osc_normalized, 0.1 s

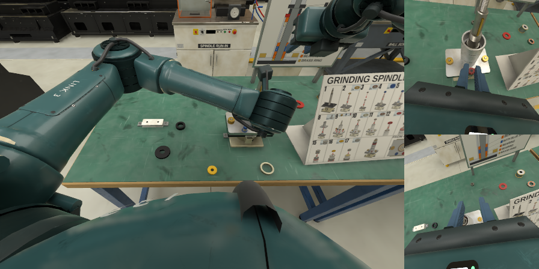R 567 -106 343, 75 14 -65, 17 -98 -1, 34. L 477 -47 186, 74 -3 -67, -3 -100 0, 14. Base. Head 15 50. Camera 104 20 502, 62 17 -77, 26 -97 0

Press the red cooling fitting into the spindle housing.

[0.000, 0.000, 0.000, 0.000, 0.000, 0.000, 0.38, -0.016, -0.064, -0.079, 0.002, 0.002, 0.104, 0.83, 0.000, 0.000, 0.000, 0.000, 0.000]
